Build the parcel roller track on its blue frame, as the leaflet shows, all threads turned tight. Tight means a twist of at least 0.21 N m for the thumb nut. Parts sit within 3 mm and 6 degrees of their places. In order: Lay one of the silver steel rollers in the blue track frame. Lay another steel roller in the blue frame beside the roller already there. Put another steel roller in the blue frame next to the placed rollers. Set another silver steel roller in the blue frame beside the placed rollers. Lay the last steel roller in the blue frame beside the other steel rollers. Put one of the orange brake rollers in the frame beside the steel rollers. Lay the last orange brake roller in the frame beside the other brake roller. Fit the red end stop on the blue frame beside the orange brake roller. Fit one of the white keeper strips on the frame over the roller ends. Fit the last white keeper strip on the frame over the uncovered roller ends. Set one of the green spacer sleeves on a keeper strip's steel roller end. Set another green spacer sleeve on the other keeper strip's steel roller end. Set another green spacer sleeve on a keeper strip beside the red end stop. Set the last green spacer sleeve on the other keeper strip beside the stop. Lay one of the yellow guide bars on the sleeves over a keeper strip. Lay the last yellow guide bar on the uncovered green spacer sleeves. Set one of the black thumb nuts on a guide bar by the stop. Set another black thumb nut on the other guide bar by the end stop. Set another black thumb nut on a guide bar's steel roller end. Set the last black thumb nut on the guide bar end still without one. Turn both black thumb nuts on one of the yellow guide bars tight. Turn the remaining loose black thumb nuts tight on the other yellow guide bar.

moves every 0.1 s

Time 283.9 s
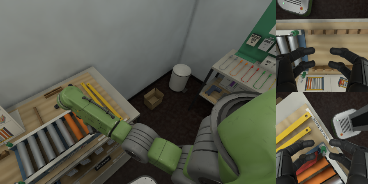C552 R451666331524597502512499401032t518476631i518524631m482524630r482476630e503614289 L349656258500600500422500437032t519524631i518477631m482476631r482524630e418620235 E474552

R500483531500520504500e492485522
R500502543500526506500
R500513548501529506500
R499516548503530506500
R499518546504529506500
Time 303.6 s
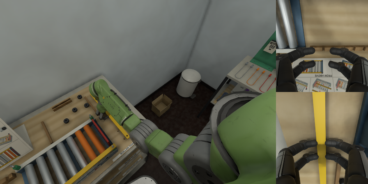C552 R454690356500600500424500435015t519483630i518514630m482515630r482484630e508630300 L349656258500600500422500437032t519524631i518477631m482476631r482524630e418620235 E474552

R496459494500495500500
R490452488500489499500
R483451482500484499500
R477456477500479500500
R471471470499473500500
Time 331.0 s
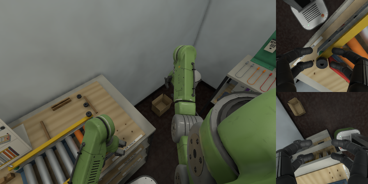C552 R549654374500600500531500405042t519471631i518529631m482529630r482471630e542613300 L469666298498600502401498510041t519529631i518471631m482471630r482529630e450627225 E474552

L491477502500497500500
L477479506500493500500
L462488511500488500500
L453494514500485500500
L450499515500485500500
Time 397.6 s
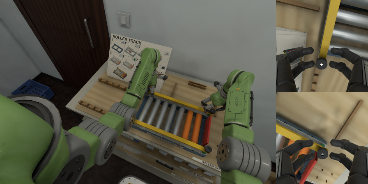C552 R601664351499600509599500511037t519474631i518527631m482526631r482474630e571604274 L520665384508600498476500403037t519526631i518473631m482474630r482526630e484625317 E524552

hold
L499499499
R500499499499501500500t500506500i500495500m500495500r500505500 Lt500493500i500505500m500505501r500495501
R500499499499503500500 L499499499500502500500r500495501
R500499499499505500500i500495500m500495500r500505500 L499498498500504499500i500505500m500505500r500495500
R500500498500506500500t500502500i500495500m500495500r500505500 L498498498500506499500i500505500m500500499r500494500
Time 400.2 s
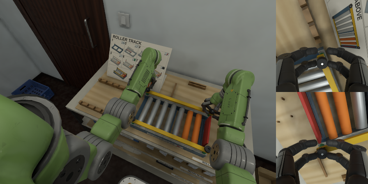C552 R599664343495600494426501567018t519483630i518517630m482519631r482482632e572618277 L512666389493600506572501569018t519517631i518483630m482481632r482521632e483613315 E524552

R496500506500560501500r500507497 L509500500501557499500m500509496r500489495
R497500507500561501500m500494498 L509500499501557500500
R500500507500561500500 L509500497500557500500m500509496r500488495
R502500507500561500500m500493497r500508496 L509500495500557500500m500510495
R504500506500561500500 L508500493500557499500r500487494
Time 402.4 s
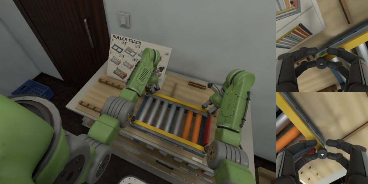C552 R599664350496600507586500550020t519482630i518518630m482519631r482482631e572624278 L519666387507600505555500417019t519518631i518482631m482480631r482519631e482609314 E524552

R499499497500497500500m500498495r500498495 L499498498500497499500i500491500m500508493r500495493
R499497497500495500500m500500496r500497497 L499496498500495499500m500506493r500496494
R498494496500490500500m500501498r500495501 L498494498500489500500m500505495r500497495
R496493494500474500500m500504501r500494503 L496491500500471500500m500504496r500498497
R495494493500458500500m500506503r500495504 L494492501499454500500m500503497r500500498
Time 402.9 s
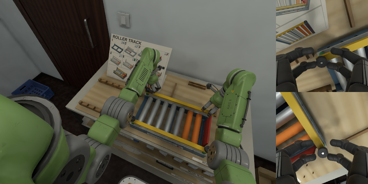C552 R598663349494600506575500567036t519474630i518526630m482520627r482477628e573624278 L518665388506600506571500430036t519526631i518474631m482481627r482519626e482609313 E524552

R496496493500449500500m500506503 L493495498497446501500m500500499r500504502
R497499493500448500500 L492499495496444502500m500493504r500507505
R498500492500448500500 L494501491494444502500m500492505r500507505
R500499491500448500500r500499500 L498501489494444500500m500493504
R500498491500448500500 L502499489494444499500
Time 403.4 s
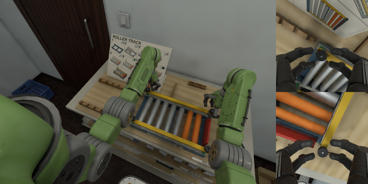C552 R597662346492600499491500600036t519474630i518526630m482526630r482474631e572621277 L515664385500600501597500522037t519526631i518473631m482475630r482525630e482611315 E524552

R502499492500447500500 L505498491495444498500
R506499496501447498500 L508498494495445496500
R509500500503448496500 L509500496496450496500
R509500504505448496500 L506503498498469497500
R506500506505448497500 L502507498
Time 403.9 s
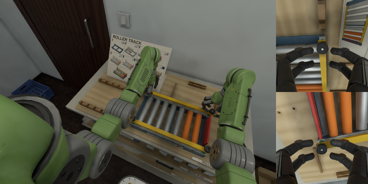C552 R601663345498600498413500550036t519474630i518526630m482526630r482473631e572618277 L519664383507600496545500589037t519526631i518473631m482474630r482526630e483615316 E524552

R503499508506448498500 L500508499
R499498509506448499500 L499505499500500500500
R495498508506448500500
R493500506506453501500
R495506503504472501500 L500499499
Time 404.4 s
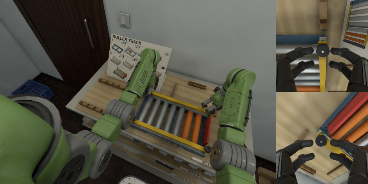C552 R600662350498600506405500468036t519474630i518526630m482526630r482473631e572617276 L519667383508600496544500590037t519526631i518473631m482474630r482526630e482616315 E524552

R498511500
R499510499500499500500
R500506499
hold
hold
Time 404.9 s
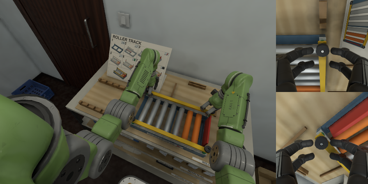C552 R599667350496600508412500453036t519474630i518526630m482526630r482473631e572618276 L519667383508600496544500590037t519526631i518473631m482474630r482526630e482616315 E524552

hold
hold
Rt500504500i500497500m500497500r500503500 Lt500495500i500503500m500503500r500497500
Rt500505500i500495500m500495500r500505500 Lt500493500i500505500m500505500r500495500
Rt500505500r500505500 Li500505500
Ri500495500m500496500r500505500 Lt500502500i500505500m500505500r500495500
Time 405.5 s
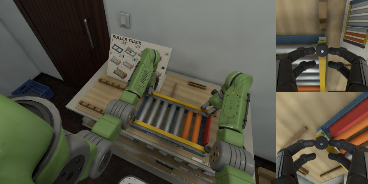C552 R599667350496600508412500453028t519478630i518522630m482522630r482477631e572618276 L519667383508600496544500590028t519521631i518477631m482478630r482522630e482616315 E524552

Rt500502500i500495500m500496500r500505500 Li500505500m500505500r500495500
R499499498t500497500i500495500m500496500r500505500 Li500500499r500495500
Ri500501500m500496501r500505500 Li500499500m500505500r500495500
Rm500496501r500505500 Lm500505500r500495500
Rm500495500r500505500 Lr500495500
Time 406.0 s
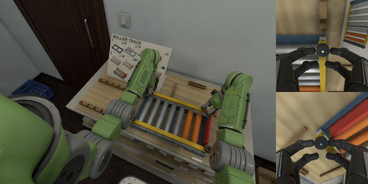C552 R599667350496600508412500453029t519476631i518521631m482516631r482485631e572619276 L519667383508600496544500590030t519524631i518478631m482485630r482515630e483616316 E524552

Rm500495500r500505500 Lm500505500r500495500
Rm500495500r500505500 Lm500505500r500495500
Rm500495500r500505500 Lm500505500r500495500
Rm500495500r500505500 Lm500505500r500495500
Rm500495500r500505500 Lm500505500r500495500
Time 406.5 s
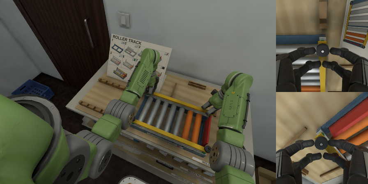C552 R599667350496600508412500453029t519476631i518521631m482509631r482492631e572619276 L519667383508600496544500590030t519524631i518478631m482492630r482508631e483616315 E524552

Rm500495500r500505500 Lm500505500r500496500
Rt500508499i500494498m500495497r500505497 Lt500491498i500507498m500505497r500495497
Rt500515495i500484493m500487491r500513491 Lt500485494i500516492m500513490r500486490
Rt500508500i500495500m500497499r500502499 Lt500496500i500501500m500502499r500498499
Rt500506498i500493497m500492496r500508496 Lt499492497i500509496m500510495r500490495
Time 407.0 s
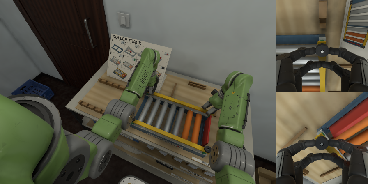C552 R599667350496600508412500453022t519481631i518519630m482506630r482495630e571618275 L519667383508600496544500590024t519520630i518480630m482494629r482505630e482616315 E524552

Rt500512494i500484491m500484490r500516490 Lt499487494i500518491m500517490r500483489
Rt500517490i500476485m500478483r500522483 Lt500483491i500524486m500522484r500478483
Ri500477486
Rt499517490i500476486m500477483r500523483 L499499498500501500500t500482490i500524486m500522484r500477483
R499499498501503500500 L498499498500503500500
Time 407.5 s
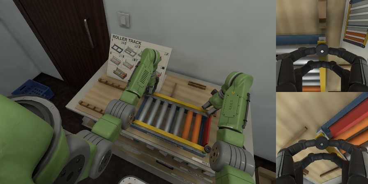C552 R599667350496600508412500453022t518481631i518519630m482506630r482496630e571618275 L519667383508600496546500589022t518519631i518480630m482495630r482505630e482616315 E524552

R500499499501508500500 L498499497500507500500
R501499499500516500500 L497499496500515500500
R502499500500523500500 L497499495500523500500
R502499500500526500500 L496499495500527500500
R503499499500526499500 L496499495500526500500
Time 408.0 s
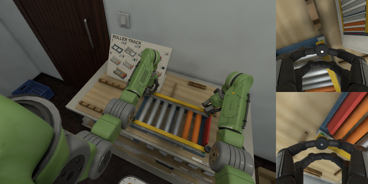C552 R601667351498600509401500486022t517481631i518519630m482506630r482496630e571620275 L518667381506600494573500568021t517518630i518481630m482495630r482505630e482615315 E524552

R503499499500526499500 L497499496500516500500
R503499499501526499500
R503499498501526500500
R503499498500526500500
R503499498500526499500
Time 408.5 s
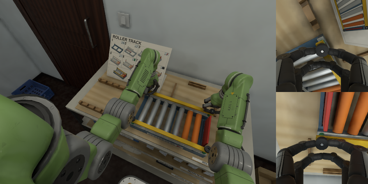C552 R603667350502600508406500533022t517481631i518519630m482506630r482496630e571621275 L518667381505600493579500561021t517518630i518481630m482495630r482505630e482614315 E524552

R503499497500526499500
R503499497500526499500
R503499497500525500500
R503499496500525500500
R502499496500526499500 Li499523487
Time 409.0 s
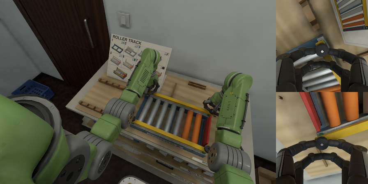C552 R605667349506600506431500572022t517482631i518519630m482506630r482496630e571622276 L518667381505600493579500561021t517518630i518481630m482495630r482505630e482614315 E524552

R502499495500526499500i499476487 Li499523487
R502499496500524500500i499476486 Li498523487
R501499497500515500500i499476487 Li498523487
Ri499476486 Li498523487
Ri498476486 Li498523487
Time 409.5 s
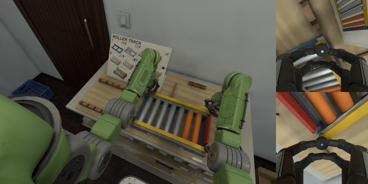C552 R606667348508600505453499588022t517482631i518519630m482506630r482496630e571622276 L518667381505600493579500561021t517518630i518481630m482495630r482505630e482614315 E524552

Ri498476486 Li498523487
Ri498476486 L499499499500501500500i498523487
R500499498499503500500i498476486 L498499498500503500500i498523487
R500499497499507500500i498476486 L498499498500507500500i498523487
R501499496500514500500i498476487 L497499498500514500500i498523486
R501499496500519499500i498476487 L496499497501520500500i498523487
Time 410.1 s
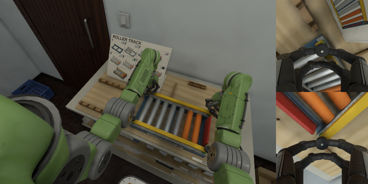C552 R606667348508600503466499594022t517482631i518520631m482506630r482496630e571622276 L517667381504600492587500549021t517518630i518481630m482495630r482505630e483613315 E524552

R501499495499522499500i498476486 L496499497501523500500i498523487
R501499495499521500500i498475486 L496499497500521500500i497523487
R500499497500513500500i498476486 L497499498500513500500i497523487
R500499498i497476486 Li497523487
Ri497475485 Li497523487
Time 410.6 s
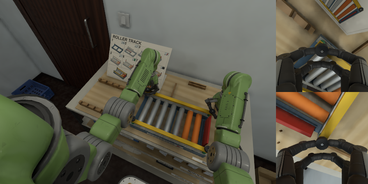C552 R606667347509600501489500599022t517482631i518520631m482506630r482496630e571623276 L516667380502600492596500528021t517518630i518481630m482495630r482505630e482612315 E524552

Ri497476486 Li497523486
Ri497476486 L499499499500501500500i497523487
Ri497476486 L499498499500504500500i497523487
Ri497476486 L498498498500508500500i497523487
Ri497475486 L497499498500514500500t501484490i497523486
Ri497475485 L496499498500520500500i497523486
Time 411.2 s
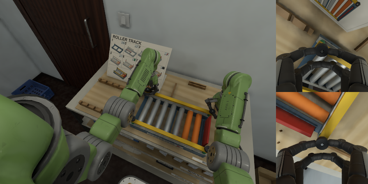C552 R606667347509600501489500599022t517482631i518520631m482506630r482496630e571623276 L516667380501600491599500517021t518518630i518481630m482495630r482505630e483611315 E524552

Ri497476486 L496499499500523500500i497523487
Ri497476486 L496499499500521500500i496523487
Ri496476486 L497499499501513500500t500484491i496523487
Ri496475486 Li496523487
Ri496475486 Li496523487
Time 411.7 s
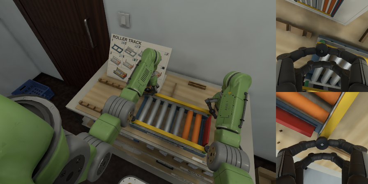C552 R606667347509600501489500599022t517482631i518520631m482506630r482496630e571623277 L515667380499600492599500490021t519518630i518481630m482495630r482505630e483610315 E524552

Ri496476486 L499499499500501500500i496523487
Ri496476486 Li496523487
Ri496475486 Li496523487
Rt501513493i498482491m500483489r500517489 Li496523487
Rt500504498i499494498m500494497r500506497 Li496523487
Rt500499500i500500501m500500501r500500501 Li496523487
Rt500498500i500501500m500501500r500499500 Li496523487
Rt500498500i500501500m500501499r500499499 Li496523487
Rt500498500i500502500m500502499r500498499 Li496523487
Rt500495499i500506499m500507499r500492499 Li496523487
Rt500490501i500512499m500518500r500482500 Li496523487
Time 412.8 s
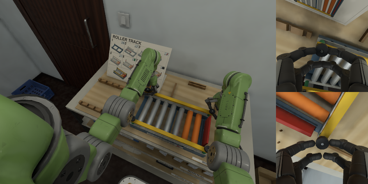C552 R606667347509600501489500599032t517476631i518525631m482511631r482490630e571622277 L514667380499600491599500490021t519518630i518481630m482495630r482505630e482609315 E524552

Rt501493500i500510500m500517500r500481500 Li496523487
Rt501497500i500505500 Li496523487
Rt501502499i500499500 Li496523487
Ri500496500 Li496523487
R499498499i500495500 Li496523486
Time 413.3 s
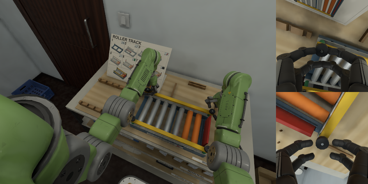C552 R606667347509600501489500599042t518473631i518531631m482526631r482473631e571622277 L514667380499600491599500490021t519518630i518481630m482495630r482505630e482609315 E524552

R499497499 Li496523486
R499495499500497500500 Li496523486
R499492500500487500500 Li496523487
R499490502500477500500 Li496523486
R498493503500472500500 Li496523486
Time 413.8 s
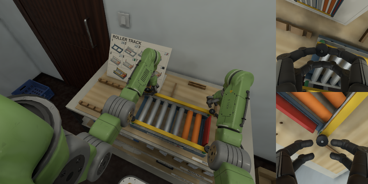C552 R606664348508600503467500594038t518473631i518527631m482527631r482473631e571621277 L514667380499600491599500490021t519518630i518481630m482495630r482505630e482609315 E524552

R497497503500471500500 Li496523486
R497499503500471500500 Li496523486
R497499502500471500500 Li496523486
R497499502500471500500 Li496523486
R496500502500474500500 Li496523486
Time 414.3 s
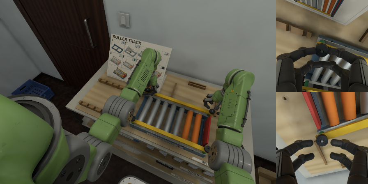C552 R605663350506600506423500564038t518473631i518527631m482527631r482473631e571620277 L514667380499600491599500490021t519518630i518481630m482495630r482505630e482609315 E524552

R497504500500484500500 Li496523486
R498507499 Li496523486
R499507499 Li496523486
R500505499 Li496523486
Li496523486
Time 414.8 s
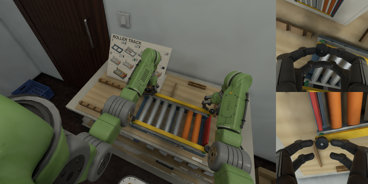C552 R604667350505600507418500557038t518473631i518527631m482527631r482473631e571621276 L514667380499600491599500490021t519518630i518481630m482495630r482505630e482609315 E524552

Li496523486
Li496523486
Li496523486
Li496523486
Ri500499500m500499500r500501500 Li496523486
Rt500504500i500495500m500495500r500505500 Li496523486
Li496523486
Rt500504500i500495500m500495500r500505500 Li496523486
Rt500503500i500495500m500495500r500505500 Li496523486
Ri500495500m500495500r500505500 Li496523486
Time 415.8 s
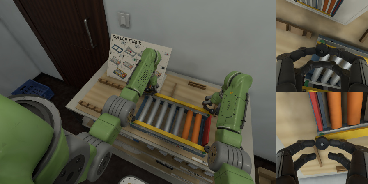C552 R604667350505600507418500557028t518478631i518522631m482521631r482479631e571621276 L514667380499600491599500490021t519518630i518481630m482495630r482505630e482609315 E524552

Rt500502500i500499500m500495500r500505500 Li496523486
Rt500503500m500495500r500505500 Li496523486
Rt500499500i500501499m500495500r500505500 Li496523486
Rm500495500r500505500 Li496523486
Rm500495500r500505500 Li496523486
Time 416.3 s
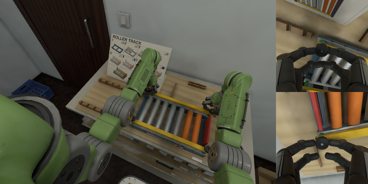C552 R604667350505600507418500557027t518479631i518522631m482514631r482485631e571621276 L514667380499600491599500490021t519518630i518481630m482495630r482505630e482609315 E524552

Rm500495500r500505500 Li496523486
Rm500495500r500505500 Li496523486
Rm500495500r500505500 Li496523486
Rm500495500r500505500 Li496523486
Rt500506498i500495498m500495497r500504497 Li496523486
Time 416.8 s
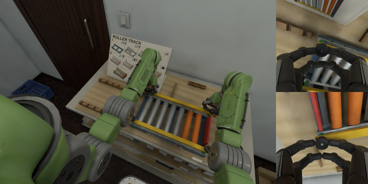C552 R604667350505600507418500557028t518478631i518522631m482507631r482493631e571621276 L514667380499600491599500490021t519518630i518481630m482495630r482505630e482609315 E524552

Rt500512495i500486493m500488491r500512491 Li496523486
Rt500516492i500478488m500481484r500518485 Li496523486
Rt500515491i500478487m500481484r500519485 Li496523486
R499498499500502500500t500516491i500476487m500480485r500520486 Li496523486
R499498499500504500500 Li496523486
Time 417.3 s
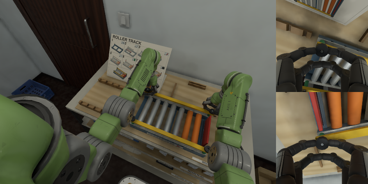C552 R604667350505600507419500558022t519482630i518520630m482505629r482494628e571621276 L514667380499600491599500490021t519518630i518481630m482495630r482505630e482609315 E524552

R500498498501509500500 Li496523486
R500499498501514500500 Li496523486
R500499498500512500500 Li496523486
Li496523486
Li496523486
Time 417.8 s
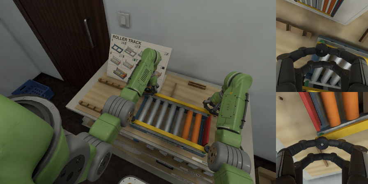C552 R605667350506600506428500570022t519482630i518520630m482505629r482495629e571622276 L514667380499600491599500490021t519518630i518481630m482495630r482505630e482609315 E524552

R499499499500501499500 Li496523486
Li496523486
Li496523486
R499499499500503500500 Li496523486
R500499498500505500500 Li496523486
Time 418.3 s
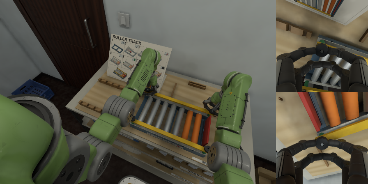C552 R605667350507600506429500571022t519482630i518520630m482505629r482495629e571622276 L514667380499600491599500490021t519518630i518481630m482495630r482505630e482609315 E524552

R500499498500511500500 Li496523486
R501499497500518500500 Li496523486
R501499496500522500500 Li496523486
R501499496500523500500 Li496523486
R501499497500518500500 Li496523486
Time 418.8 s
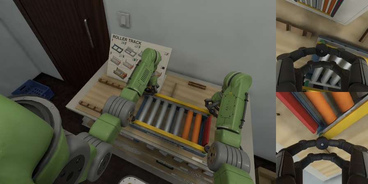C552 R606667348508600504453500588022t519482630i518520630m482505629r482495629e571622276 L515667380499600491599500490021t519518630i518481630m482495630r482505630e482609315 E524552

Li496523486
Li496523486
Li496523486
Li496523486
R500499498500503500500 Li496523486
R500499498500506500500 Li496523486
R500499497500512499500 Li496523486
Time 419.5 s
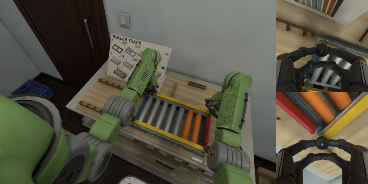C552 R606667348508600503462500593022t519482630i518520630m482505629r482495629e571622276 L515667380499600491599500490021t519518630i518481630m482495630r482505630e483609315 E524552

R500499496500518499500 Li496523486
R501499496500522500500 Li496523486
R501499495500524501500 Li496523486
R501499496500518500500 Li496523486
R500499497499509500500 Li496523486
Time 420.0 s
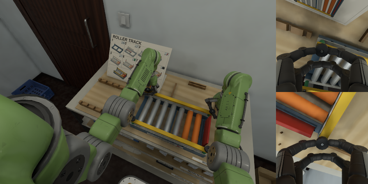C552 R606667346509600501495500600022t519482630i518520631m482505629r482495629e571623276 L515667380499600491599500490021t519518630i518481630m482495630r482505630e483609315 E524552

R500499498 Li496523486
Li496523486
Li496523486
L499499499500503500500i496523486
L498499499500506500500i496523486
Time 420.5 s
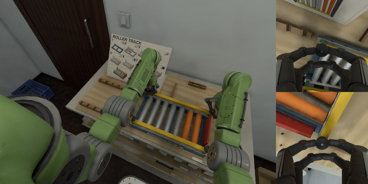C552 R606667346508600500496500600022t519482631i518520631m482505629r482495629e571623277 L514667380499600491599500488021t519518630i518481630m482495630r482505630e483609315 E524552

L497499499500512500500i496523486
L496499500500519500500i496523486
L496499500500525500500i496523486
L496499500500526500500i496523486
L497499500500520500500i496524486
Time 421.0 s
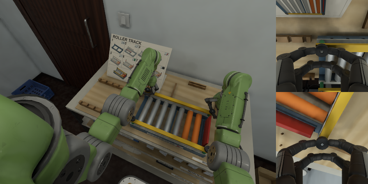C552 R606667346509600500496500600022t519482631i518520631m482505629r482495629e572623277 L513667381496600492589500454021t519518630i518480630m482495630r482505630e483607315 E524552

L498499499i496524486
L499499499500504500500i496524486
Li496524486
Rt500516491i500477486m500480486r500519487 Lt500485492i498523487r500478484
Rt500508496i500488494m500490494r500510494 Lt500492496i498512494m500511493r500489493
Rt500499500i500499500m500499500r500501500 Lt499500500i500501500m500501500r500499500
Ri500501500m500501500r500499500 Lt500501500i500499500m500499500r500501500
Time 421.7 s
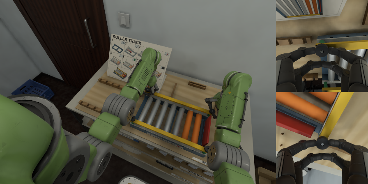C552 R606667346509600500497500600024t519481631i518521631m482506630r482494629e572623277 L513667381495600492587500450024t519519631i518479631m482494631r482506631e483607315 E524552

Rt500498500i500501500m500501500r500499500 Lt500501500i500499500m500499500r500501500
Rt500498499i500502500m500502499r500498499 Lt500502499i500499499m500499499r500501499
Rt500497499i500503499m500503499r500497499 Lt500503499i500498499m500497499r500502499
Rt500492500i500509499m500514500r500486500 Lt500508499i500492499m500487499r500513499
Rt500492500i500510501m500518501r500482501 Lt500509500i500487501m500481500r500519500
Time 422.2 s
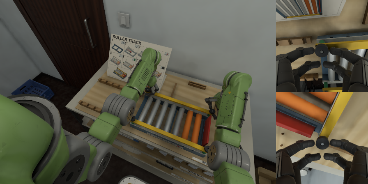C552 R606667346509600500497501600037t519475630i518527630m482514629r482486629e572622277 L513667381495600492586500449036t519526630i518474630m482486630r482513630e483607315 E524552

Rt500496501i500506500m500516501r500484502 Lt500505500i500491501r500517500
Ri500501500 Lt499500500i500497500
R499492499t500501500i500497499 L499492498i500503499
R499481499i500496500 L499480498i500505499
R499477499 L500477499i500505500
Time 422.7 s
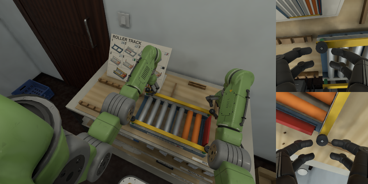C552 R606662346509600500497500600040t519473630i518529631m482527630r482473631e572621277 L513662381495600492586500449041t518528630i518470630m482473630r482527630e483605315 E524552

R500482498 L500482499
R500490499 L499490499
L499496499
hold
hold
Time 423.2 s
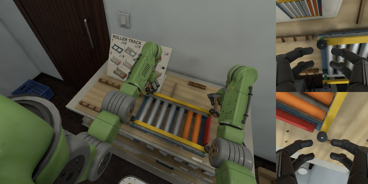C552 R606659347509600500497501600039t519473630i518527631m482527630r482473631e572619278 L513659381495600492586500449038t518528630i518473631m482473630r482527630e483603315 E524552

hold
B495500500
B482500500
B466500500
L497496494501500499500 B453501500
